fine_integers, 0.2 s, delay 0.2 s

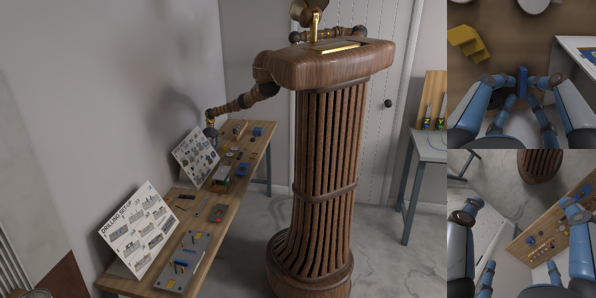R 498 -232 531, 0 0 -100, 71 71 0, 195, tips 0 -110 179, 109 0 179, 0 109 179, -109 0 179. L 792 336 26, -16 19 -97, -99 -2 16, 41, tips 0 30 179, 30 0 179, 1 -30 179, -30 1 179. Base. Camera -1329 1136 1195, 82 -35 -46, -43 -90 -8
49807,-23178,53079,-12015,-29006,65,19540,0,-10959,17892,10939,2,17899,0,10940,17898,-10940,2,17898,79152,33634,2608,-21902,21904,3927,4067,0,3037,17887,2984,-33,17904,55,-2989,17864,-2972,56,17882,0,0,0

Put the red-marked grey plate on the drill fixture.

49763,-23211,53087,-12021,-29021,75,19540,0,-10955,17894,10935,2,17900,1,10935,17900,-10935,2,17900,78332,33620,2488,-22073,22306,1538,4076,0,3081,17938,2962,-40,17906,64,-2976,17934,-3013,55,17899,-7,14,-1
